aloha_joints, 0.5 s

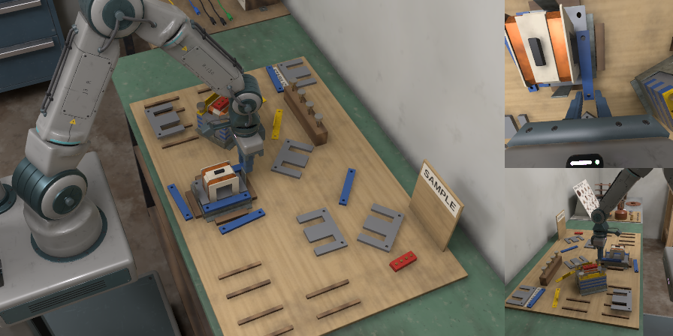R joints -24 29 -23 118 19 36 -12, 494 38 58, 0 0 -100, 0 100 0, 23. Torso joints 458. Base. Camera 143 -849 1138, 25 61 -76, 92 -39 -1
[-0.424, 0.508, -0.409, 2.067, 0.338, 0.629, -0.210, 0.21, 0.458, 0.000, 0.000, 0.000]

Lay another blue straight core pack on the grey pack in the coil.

[-0.427, 0.499, -0.409, 2.083, 0.337, 0.621, -0.210, 0.00, 0.458, 0.000, 0.000, -0.001]
